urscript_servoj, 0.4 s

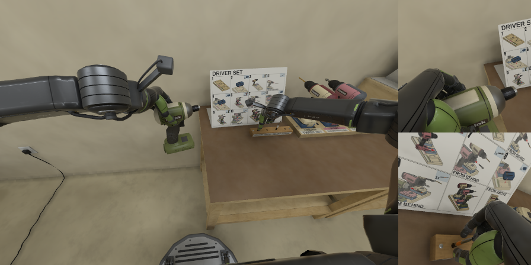R joints 103 52 -123 88 -120 56 -99, 589 -367 62, 0 1 -100, 87 -49 0, 9, tips 15 30 125, 15 63 125, 6 44 75, -10 40 67, -21 39 60. L joints 108 41 -87 127 -117 76 -69, 456 44 272, 17 -44 -88, -98 -20 -9, 45, tips 14 -14 124, 21 -75 125, 3 -73 126, -12 -71 121, -27 -84 110. Torso joints 369. Base. Camera 105 -8 539, 70 -6 -71, -9 -100 0
servoj([1.8020, 0.9076, -2.1399, 1.5436, -2.1007, 0.9741, -1.7236]) # right
rq_move(232) # right
set_thumb([0.015, 0.030, 0.125]) # right
set_index([0.015, 0.063, 0.125]) # right
set_middle([0.006, 0.044, 0.075]) # right
set_ring([-0.010, 0.040, 0.067]) # right
set_little([-0.021, 0.039, 0.060]) # right
servoj([1.8895, 0.7193, -1.5269, 2.2143, -2.0423, 1.3320, -1.2078]) # left
rq_move(136) # left
set_thumb([0.014, -0.014, 0.124]) # left
set_index([0.021, -0.075, 0.125]) # left
set_middle([0.003, -0.073, 0.126]) # left
set_ring([-0.012, -0.071, 0.121]) # left
set_little([-0.027, -0.084, 0.110]) # left
set_torso([0.369])
set_base([0.000, 0.000, 0.0000])

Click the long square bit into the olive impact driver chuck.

servoj([1.7994, 0.9088, -2.1404, 1.5449, -2.1046, 0.9718, -1.7209]) # right
rq_move(253) # right
set_thumb([0.015, 0.037, 0.124]) # right
set_index([0.015, 0.059, 0.125]) # right
set_middle([0.006, 0.043, 0.075]) # right
set_ring([-0.010, 0.040, 0.066]) # right
servoj([1.8943, 0.7210, -1.5224, 2.2131, -2.0338, 1.3337, -1.2114]) # left
rq_move(175) # left
set_thumb([0.019, -0.061, 0.107]) # left
set_index([0.020, -0.049, 0.118]) # left
set_middle([0.004, -0.058, 0.121]) # left
set_ring([-0.012, -0.064, 0.120]) # left
set_base([0.000, 0.000, -0.0001])
